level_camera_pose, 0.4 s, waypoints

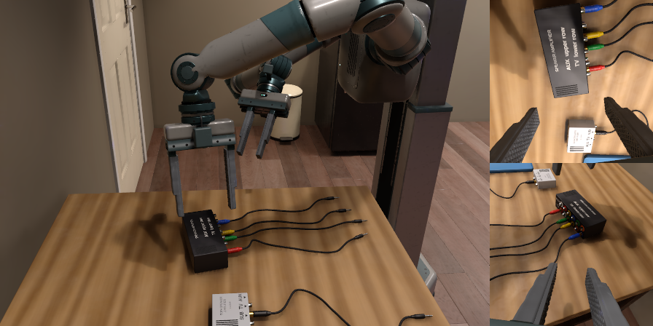R 15 509 1059, -27 65 -71, -93 1 37, 40. L -74 493 776, 8 96 -28, 96 0 27, 92. Camera 632, 0 46 89, 100 0 0
R504627515473565429407501537040 L482623444508596472596500527092

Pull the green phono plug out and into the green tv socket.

done
